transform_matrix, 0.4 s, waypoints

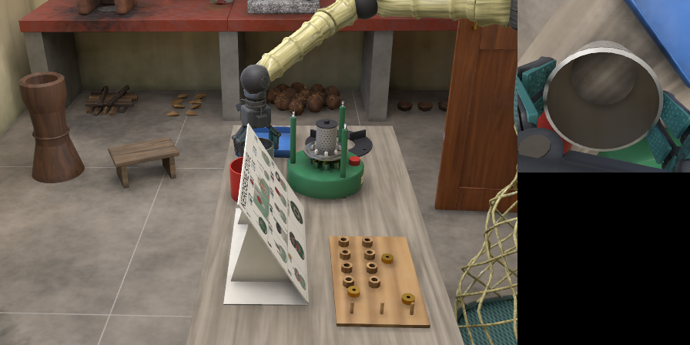R 844 -368 71, 0 0 -100, -97 -25 0, 105. Camera 1159 1412 943, -16 -87 -47, -98 19 -2
matrix: 0.251 -0.968 0.002 0.844 -0.968 -0.251 -0.003 -0.368 0.003 -0.001 -1.000 0.071; gripper: 0.105

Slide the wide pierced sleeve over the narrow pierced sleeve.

matrix: 0.251 -0.968 0.003 0.832 -0.968 -0.251 -0.003 -0.366 0.003 -0.002 -1.000 0.214; gripper: 0.095
